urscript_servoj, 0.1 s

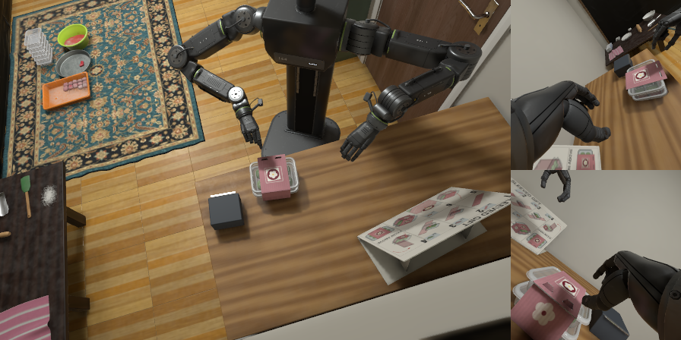R joints 45 60 -77 135 158 36 -96, 449 -64 962, 52 44 -74, 61 42 68, 22, tips 12 15 105, 13 63 105, 6 36 62, -8 34 55, -18 33 50. L joints 120 83 -109 126 93 -53 10, 453 258 1087, 11 -9 -99, -82 56 -14, 43, tips 13 -12 104, 17 -66 105, 3 -69 105, -11 -69 102, -23 -70 92. Torso joints 723. Base. Camera 1008 211 2049, -38 -21 -90, -31 95 -9
servoj([0.7781, 1.0478, -1.3433, 2.3556, 2.7613, 0.6304, -1.6672]) # right
rq_move(186) # right
set_thumb([0.012, 0.015, 0.105]) # right
set_index([0.013, 0.063, 0.105]) # right
set_middle([0.006, 0.036, 0.062]) # right
set_ring([-0.008, 0.034, 0.055]) # right
set_little([-0.018, 0.033, 0.050]) # right
servoj([2.1021, 1.4571, -1.8959, 2.2028, 1.6156, -0.9224, 0.1828]) # left
rq_move(119) # left
set_thumb([0.013, -0.012, 0.104]) # left
set_index([0.017, -0.066, 0.105]) # left
set_middle([0.003, -0.069, 0.105]) # left
set_ring([-0.011, -0.069, 0.102]) # left
set_little([-0.023, -0.070, 0.092]) # left
set_torso([0.723])
set_base([0.000, 0.000, 0.0000])

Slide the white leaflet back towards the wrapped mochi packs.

servoj([2.1404, 1.4779, -1.8789, 2.0990, 1.5804, -1.0080, 0.2452]) # left
rq_move(116) # left
set_thumb([0.012, -0.010, 0.104]) # left
set_index([0.017, -0.067, 0.105]) # left
set_middle([0.003, -0.068, 0.105]) # left
set_little([-0.023, -0.070, 0.091]) # left
set_base([0.000, 0.000, -0.0004])
